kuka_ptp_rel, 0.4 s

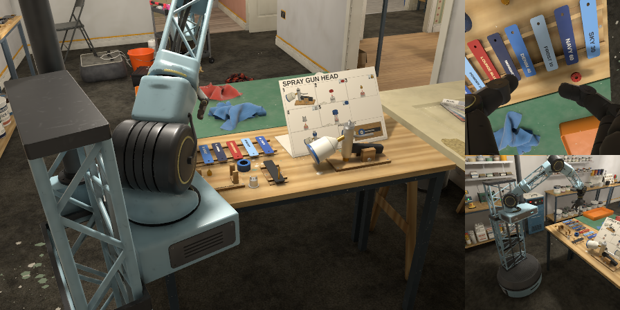R joints -45 50 27 85 -26 52 -61, 414 673 984, -1 -1 -100, -79 62 0, 58, tips 0 -49 175, 30 125 157, 0 32 160, -30 125 157. Torso joints 592. Base. Camera -149 -696 1628, 42 76 -49, 87 -50 -4

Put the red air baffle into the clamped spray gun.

PTP_REL {A1 -5.71, A2 9.84, A3 1.22, A4 -12.16, A5 -3.23, A6 3.08, A7 -7.02}
GRIP(41.0)
SET_thumb({thumb_x 0.0, thumb_y 10.1, thumb_z -7.8})
SET_index({index_x 0.0, index_y -1.0, index_z 1.0})
SET_middle({middle_x 0.0, middle_y -4.4, middle_z -1.4})
SET_ring({ring_x 0.0, ring_y -1.0, ring_z 1.0})
